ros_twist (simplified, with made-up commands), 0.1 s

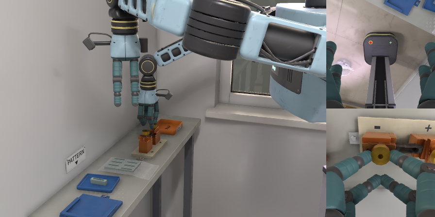R 410 -552 86, 0 0 -100, 35 94 0, 18, tips 18 -17 131, 19 17 131, -19 5 127, -19 -5 127. L 485 1 359, 0 0 -100, 0 -100 0, 112, tips 19 66 131, 19 -66 131, -19 -66 131, -19 66 131. Base. Camera 478 938 618, -8 -95 -30, -100 8 1

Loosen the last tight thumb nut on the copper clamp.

right_twist: {linear: {x: -0.010, y: 0.041, z: 0.001}, angular: {x: 0.01, y: -0.01, z: 2.24}}
right_gripper: {position: 0.003}
right_thumb: {thumb_x: 0.000, thumb_y: 0.000, thumb_z: 0.000}
right_index: {index_x: 0.000, index_y: 0.000, index_z: 0.000}
right_middle: {middle_x: 0.000, middle_y: 0.000, middle_z: 0.000}
right_ring: {ring_x: 0.000, ring_y: 0.000, ring_z: 0.000}
left_twist: {linear: {x: 0.000, y: 0.000, z: 0.000}, angular: {x: 0.00, y: 0.00, z: 0.00}}
left_gripper: {position: 0.112}
left_thumb: {thumb_x: 0.000, thumb_y: 0.000, thumb_z: 0.000}
left_index: {index_x: 0.000, index_y: 0.000, index_z: 0.000}
left_middle: {middle_x: 0.000, middle_y: 0.000, middle_z: 0.000}
left_ring: {ring_x: 0.000, ring_y: 0.000, ring_z: 0.000}
cmd_vel: {linear: {x: 0.000, y: 0.000}, angular: {z: 0.00}}
